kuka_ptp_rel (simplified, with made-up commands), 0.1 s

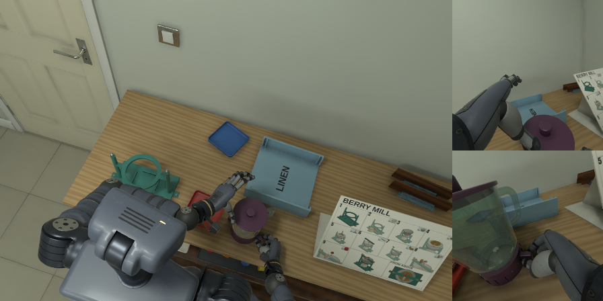R joints -35 59 -12 117 -28 -14 137, 389 -281 16, 37 67 -65, 88 -48 0, 0, tips 14 42 122, 15 61 125, 7 45 63, -10 43 56, -22 42 51. L joints 47 9 -80 120 -16 -71 96, 426 -187 247, 34 -67 -66, -85 8 -52, 96, tips 15 36 106, 21 -130 107, 4 -130 108, -12 -131 105, -30 -124 85. Torso joints 785. Base. Camera -96 -194 1399, 51 9 -85, 31 -95 8

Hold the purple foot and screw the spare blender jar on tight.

R: PTP_REL {A1 -0.03, A2 -0.02, A3 0.04, A4 -0.02, A5 -0.02, A6 0.05, A7 0.01}
R: GRIP(0.1)
L: PTP_REL {A1 -3.08, A2 0.28, A3 -0.13, A4 1.14, A5 -3.68, A6 -1.48, A7 2.61}
